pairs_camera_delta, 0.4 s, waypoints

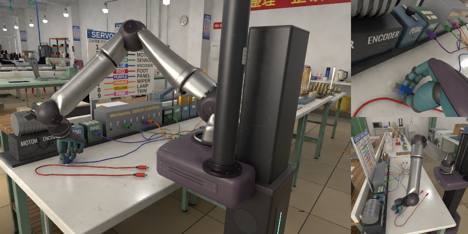R -398 154 897, -19 94 28, 24 -23 94, 10, tips 15 35 124, 24 60 125, 7 60 125, -9 40 59, -21 39 54. Base. Camera 403, 4 -97 -25

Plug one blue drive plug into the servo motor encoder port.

position x=+0 y=-10 z=-3 rotation rx=+0.0 ry=+0.5 rz=+0.0 grip=-10 thumb thumb_x=+2 thumb_y=+21 thumb_z=-8 index index_x=-3 index_y=-11 index_z=-4 middle middle_x=-2 middle_y=-11 middle_z=-5 ring ring_x=-1 ring_y=+1 ring_z=-2 little little_x=+0 little_y=+1 little_z=-2 | base forward=+0 left=+0 turn_left=+0.0
